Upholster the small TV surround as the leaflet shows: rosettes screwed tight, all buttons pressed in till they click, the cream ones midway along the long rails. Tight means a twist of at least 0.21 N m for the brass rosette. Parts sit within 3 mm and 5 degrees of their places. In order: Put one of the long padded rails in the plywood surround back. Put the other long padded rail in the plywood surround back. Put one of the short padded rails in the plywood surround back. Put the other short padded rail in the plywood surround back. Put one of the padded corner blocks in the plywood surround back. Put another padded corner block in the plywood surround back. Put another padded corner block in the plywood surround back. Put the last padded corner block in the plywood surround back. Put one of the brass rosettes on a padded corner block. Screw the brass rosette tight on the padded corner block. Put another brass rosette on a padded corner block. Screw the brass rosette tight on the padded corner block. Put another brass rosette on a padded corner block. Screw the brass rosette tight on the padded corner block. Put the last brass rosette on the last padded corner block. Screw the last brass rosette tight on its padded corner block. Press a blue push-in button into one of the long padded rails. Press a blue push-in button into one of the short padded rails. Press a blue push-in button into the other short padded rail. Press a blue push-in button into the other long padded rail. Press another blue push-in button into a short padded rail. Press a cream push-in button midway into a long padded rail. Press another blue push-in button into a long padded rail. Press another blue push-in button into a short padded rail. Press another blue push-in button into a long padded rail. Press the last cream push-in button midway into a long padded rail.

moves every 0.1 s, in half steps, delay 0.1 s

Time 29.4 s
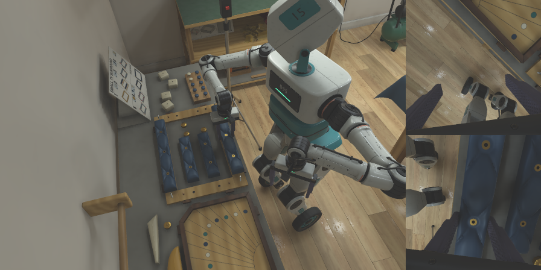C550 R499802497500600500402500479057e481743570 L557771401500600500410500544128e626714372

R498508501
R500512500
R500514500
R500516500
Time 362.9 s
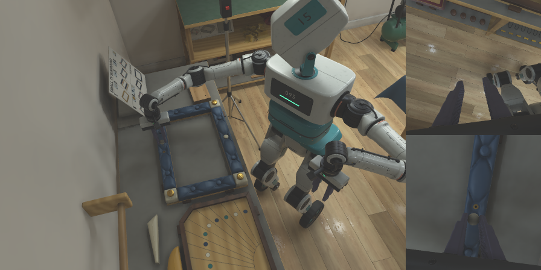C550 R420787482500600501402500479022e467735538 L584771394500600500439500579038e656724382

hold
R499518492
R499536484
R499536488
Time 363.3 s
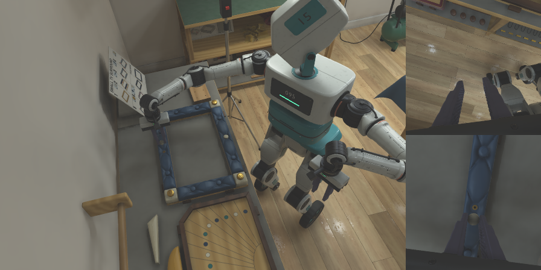C550 R420790481500600500402500478022e467737537 L584771394500600500439500579038e656724382

R500528496498500500500
R500528500
R500534500
R498536500
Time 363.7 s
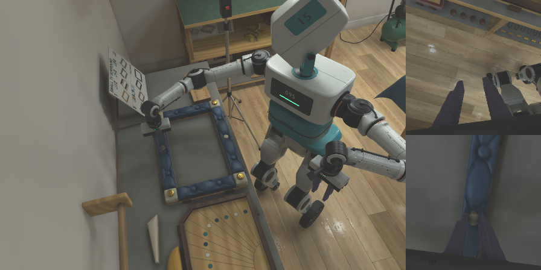C550 R420797480500600500402500478022e468740537 L584771394500600500439500579038e656724382

R500532500
R500528500
R500522500
R500518502
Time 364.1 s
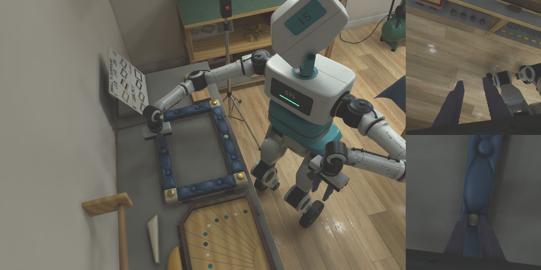C550 R420802480500600499402500478022e468742537 L584771394500600500439500579038e656724382

hold
hold
R500506502
R502498502
R502496502
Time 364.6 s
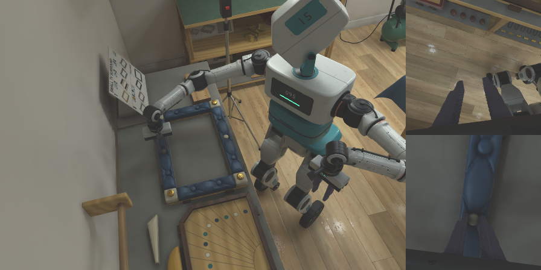C550 R420802480500600499402500479022e468742538 L584771394500600500439500579038e656724382

hold
hold
R502496502502500500516
hold
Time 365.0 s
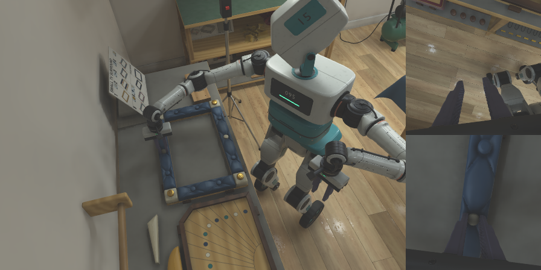C550 R420802480500600499402500479022e468742538 L584771394500600500439500579038e656724382

hold
hold
hold
R498500500
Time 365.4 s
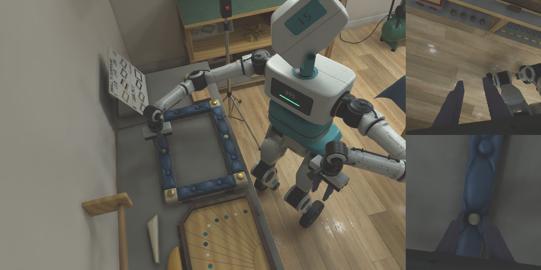C550 R420802480500600500402500479038e468741538 L584771394500600500439500579038e656724382

hold
hold
hold
R500468500
R506436501500498500500
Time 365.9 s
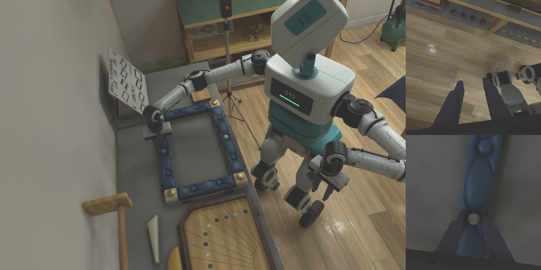C550 R420801480500600500402500479038e468740537 L584771394500600500439500579038e656724382

R537426515500488500500
R571434532500476498540
R588440543500470500540e501484584
R598448546500466500540e505468590
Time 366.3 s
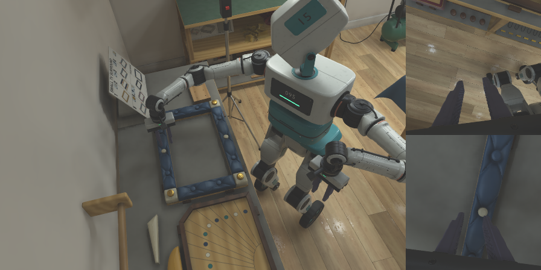C550 R428787484500600500405500470038e467737545 L584771394500600500439500579038e656724382

R608456547502464496536e509466580
R610462549502462496500
R608466549502462496500
R604468547502464496500
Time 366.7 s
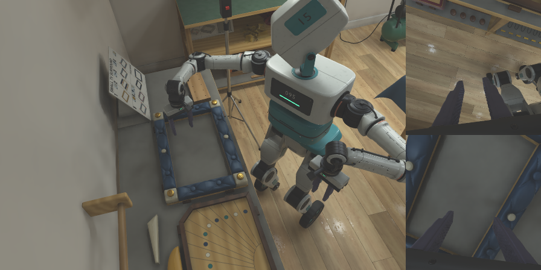C550 R450777494498600500416499445080e469731563 L584771394500600500439500579038e656724382

R586476539502472496500
R563484529502480496500
R535492515502488496500
hold
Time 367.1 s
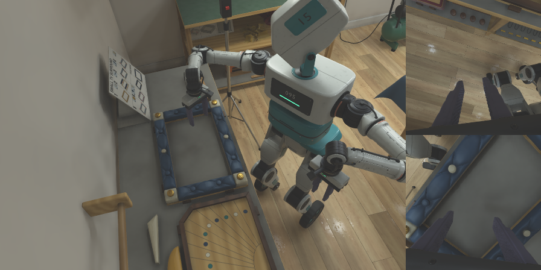C550 R468771502499600500430499429080e473729573 L584771394500600500439500579038e656724382

hold
hold
hold
hold
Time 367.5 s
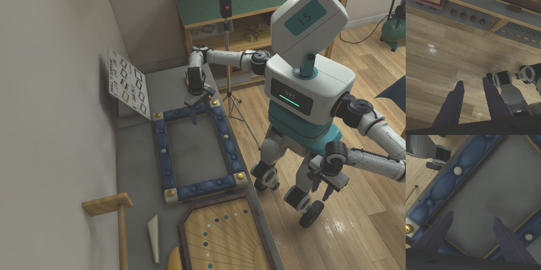C550 R470771503500600500431501427080e473729573 L584771394500600500439500579038e656724382

hold
hold
hold
hold
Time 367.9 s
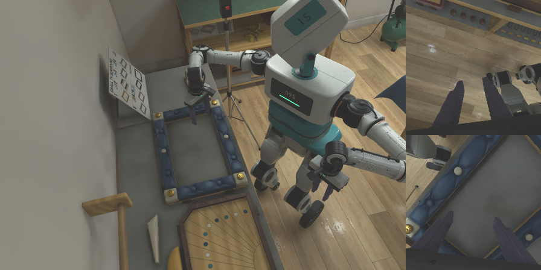C550 R470771503501600500431501427080e473729573 L584771394500600500439500579038e656724382

hold
hold
hold
hold
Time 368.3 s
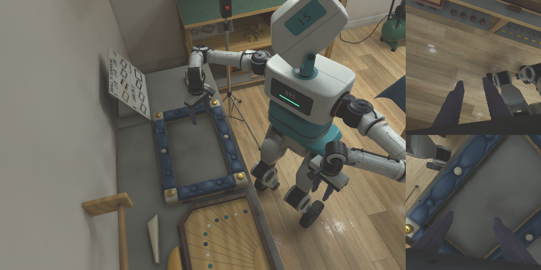C550 R470771503501600500431501427080e473729573 L584771394500600500439500579038e656724382

done
